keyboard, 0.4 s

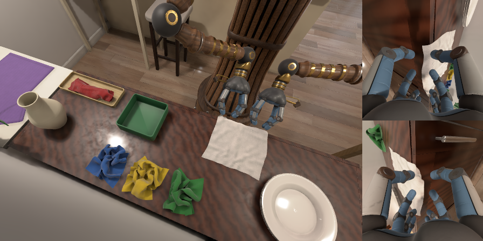R 255 741 439, -23 60 -76, 80 56 20, 60, tips 0 -40 179, 39 0 179, 0 40 179, -39 0 179. L 405 743 379, -35 60 -72, 45 -56 -69, 60, tips 0 40 179, 40 0 179, 0 -40 179, -40 0 179. Base. Camera 745, 2 88 47, 100 -2 0

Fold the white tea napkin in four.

R> f2 s1 L> f2 s1
